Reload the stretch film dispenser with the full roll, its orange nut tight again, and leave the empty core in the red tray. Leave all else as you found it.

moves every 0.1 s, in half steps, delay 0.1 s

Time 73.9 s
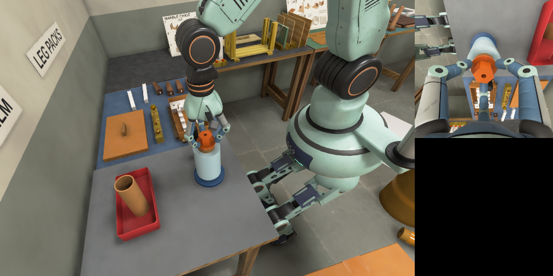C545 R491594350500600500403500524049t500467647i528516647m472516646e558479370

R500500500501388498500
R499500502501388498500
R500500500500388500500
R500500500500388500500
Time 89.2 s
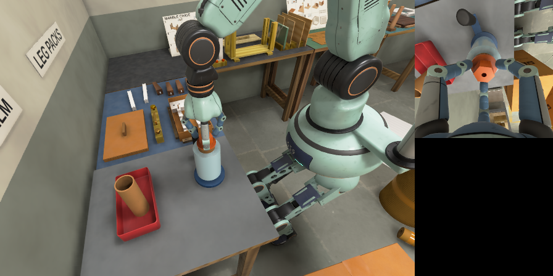C545 R491595350500600500590500456049t500468646i528516646m472516646e558480370

R500500500500504500500
R500502500500506500500t500510500i490495500
R500502500500510500500t500504499i494496498m506496498
R500502500500530500500t500509496i487492493m512493493
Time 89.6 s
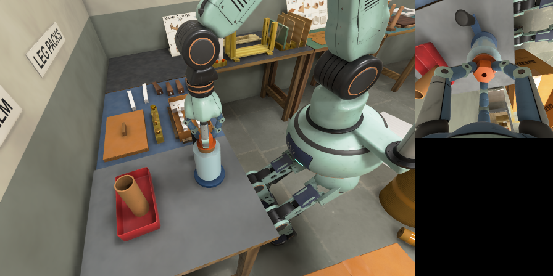C545 R491595350500600500589500454032t500476646i521512647m480512647e558480370

R500502500500554500500t500515492i480488488m520488488
R500502500500582500500t500517492i477488487m521487487
R500500500500604500500t500517492i477489487
R500500500500614500500m520487488
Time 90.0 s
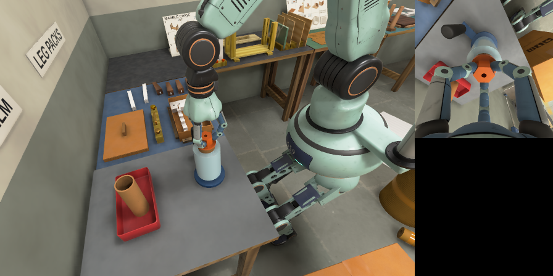C545 R491595350500600500556500417028t500478645i520510646m482511645e557480370

R500500500500616500500
R500500500500616500500
R501500498497616501500
R501500498497618501500
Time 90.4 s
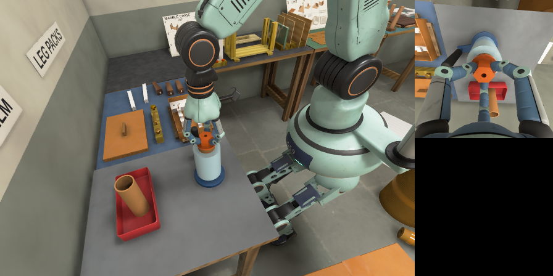C545 R491595350500600500472501404028t500478645i520510646m482511645e557480370

R501500498500616500500
R501500498500616500500
R501500498499618502500
R501500498497616501500i478490488m520486488
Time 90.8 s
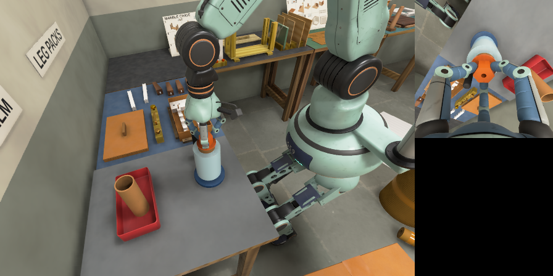C545 R491595350500600501408500460028t500478645i520510645m481511645e557480370

R501500498498616499500
R499500497500616500500
R499500497499618502500
R501500498499618502500
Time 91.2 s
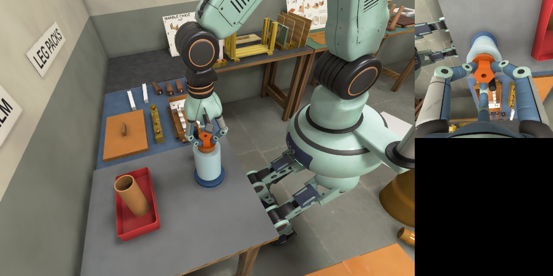C545 R491595350501600500406500535028t500478645i519511645m481511646e557480370

R501500498499616502500
R499500497500616500500
R498500499498618499500
R498500499499614502500
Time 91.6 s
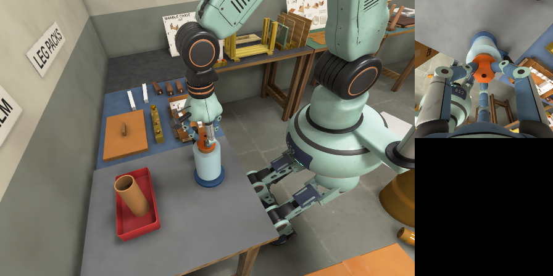C545 R491595350501600500479500598028t500478645i519511645m481511646e557480370

R501500498499616502500
R500500500499616502500
R498500499500614500500
R498500499500592500500
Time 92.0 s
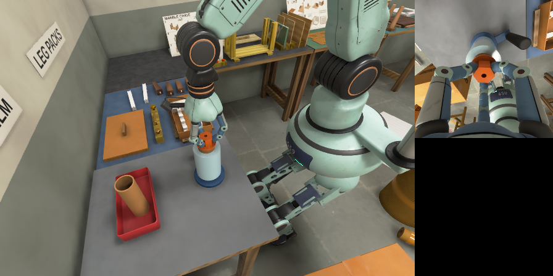C545 R491595350500600500561500579028t500478645i519511645m481511646e557480370

R500500500500568500500
R500500500500536500500
R500500500500512500500
hold
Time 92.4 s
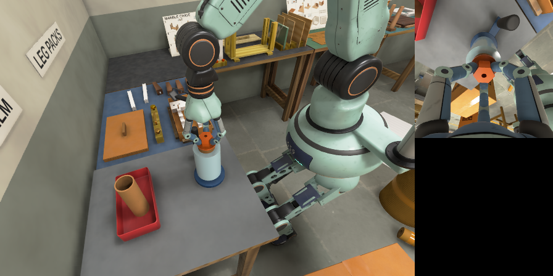C545 R491595350500600500588500547028t500478645i519511645m481511646e557480370

hold
R500498500500496500500t500508497i488494495m511493495
R500498500500492500500t500501500i499500500m501500500
R500498500500482500500t500498500i502501500m498501500
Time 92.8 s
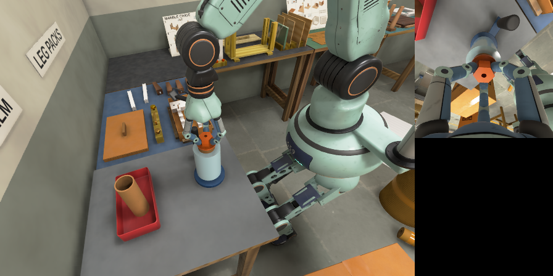C545 R491595350500600500587500549029t500477646i520512646m481511646e557480370

R500498500502466501500t500496500i504502500m497502500
R501498498502438501500t500493500i506503500m494504500
R501500498500414500500t500492500i507503500m493505500
R500500500500400500500t500495500i505502500m495504500
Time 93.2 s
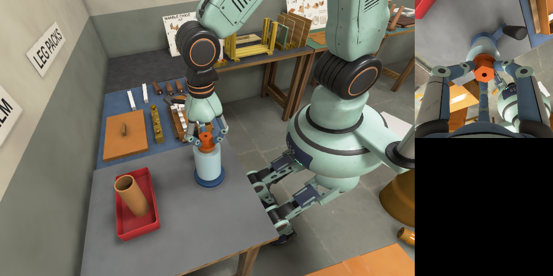C545 R491595350500600500571500570037t500473646i523514646m477513646e558480370

R499500502500394500500m498502500
R499500502500390500500
R500500500501390498500
R500500500501392498500t500500501
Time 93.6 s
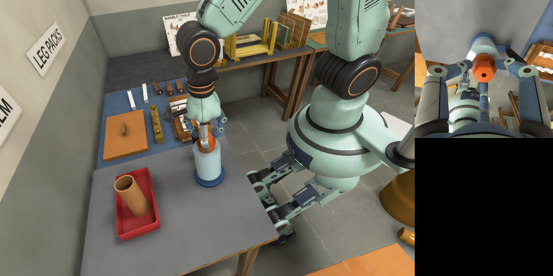C545 R491595350500600500499500600048t500468646i528516646m472516646e558480370

R500500500500390500500
R500500500500390500500
R500500500500390500500
R500500500500388500500
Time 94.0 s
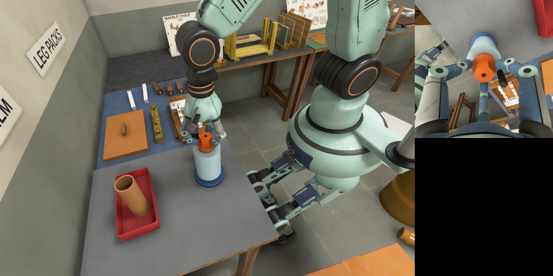C545 R491595350500600500427500568048t500468647i528516646m472516646e558480370

R500500500500390500500
R500500500500392500500
R500500500502392501500
R500500500502390501500
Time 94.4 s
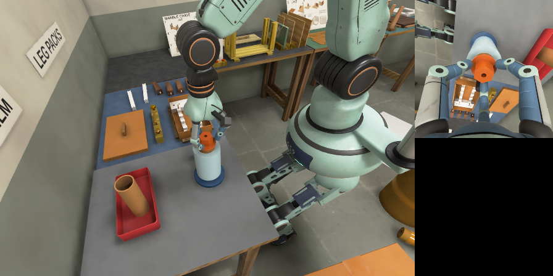C545 R491595350500600500402500481048t500468647i528516646m472516646e558480370

R500500500501390498500
R500500500501390498500
R498500499500390500500
R500500500500392500500
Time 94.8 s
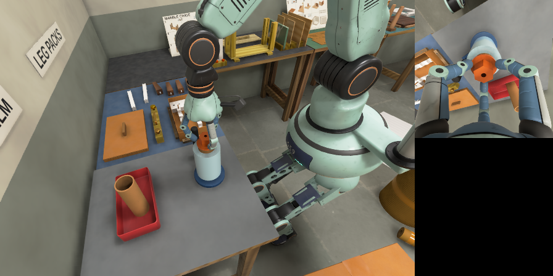C545 R491595350500600500448500415048t500468647i528516646m472516646e557480370

R500500500502390501500
R500500500502390501500
R500500500500390500500
R500500500500390500500
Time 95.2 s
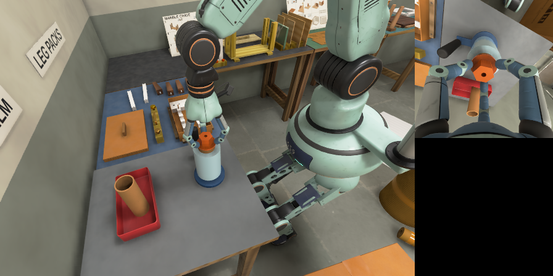C545 R491595350500600500529500404048t500468647i528516646m472516646e558480370

R500500500500394500500
R500500500500412500500
R500500500502434501500
R500500500502464501500
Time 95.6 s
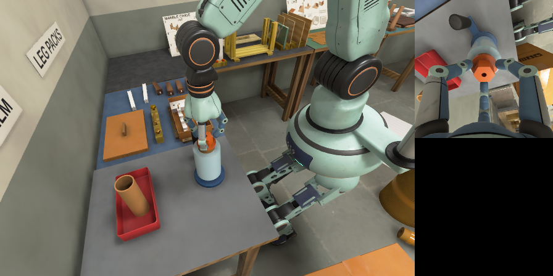C545 R491595350500600500585500447048t500468647i528516646m472516646e558480370

hold
R500500500
hold
Rt500506500i496498501m503498501
hold
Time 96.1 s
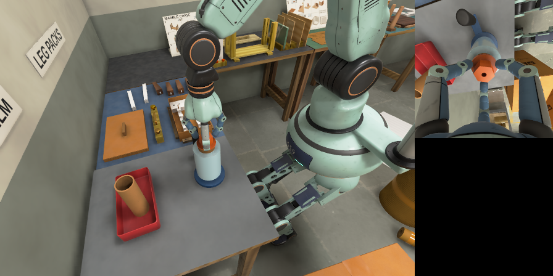C545 R491595350500600500590500456048t500468647i528516646m472516646e558480370

Rt500506500i496498500m504497500
Rt500506500i495497500m505497500
Rt500506500i495497500m505497500
Rt500503500i495497500m505497500
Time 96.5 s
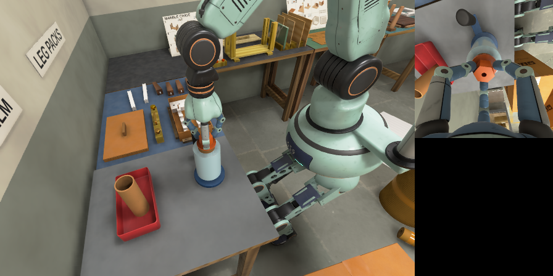C545 R491595350500600500590500456035t500476647i523513647m477513647e558480370

Rt500500499i498499500m505497500
Rt500502499i498499499m501499499
Rt500515494i483490492m515491492
Rt500525488i472484483m526485483
Rt500526487i471483481m528484482
R500504500500506500500
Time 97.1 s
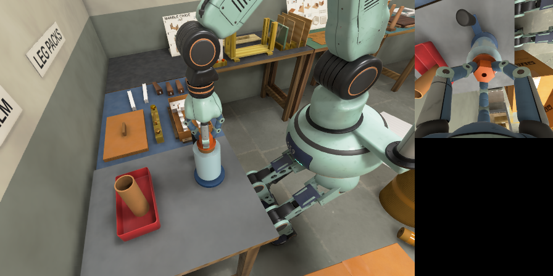C545 R491595350500600500590500456029t500478647i520512647m481511646e558480370

R501508498500514500500t500526487i471482480m529484481
R501508498498534499500t500528484i467480476m532481477
R502508501498556499500t500531482i464479473m534479474
R502508501500580500500t500532480i462479470m535478472
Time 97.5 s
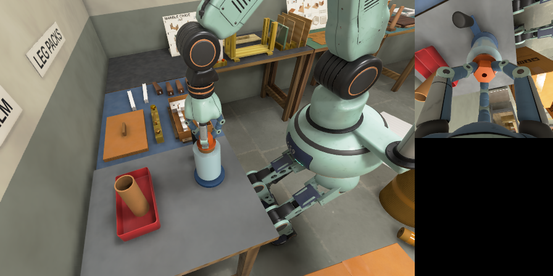C545 R491595350499600500583500444028t500479646i521511646m482512646e557480370

R503508499501594498500
R503508499498600499500
R503508499498604499500
R503508499498604499500
